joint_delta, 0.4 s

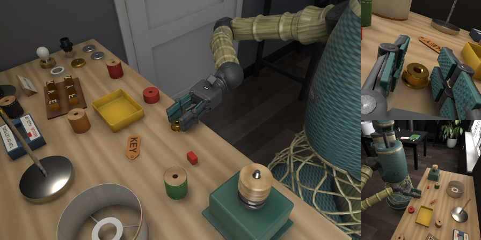R joints 66 41 100 139 2 47 70, 593 118 32, 63 77 -11, 77 -63 0, 42. Torso joints 403. Camera 495 660 547, 12 -71 -69, -99 -12 -6

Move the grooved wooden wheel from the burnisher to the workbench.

R523498505505526510501506
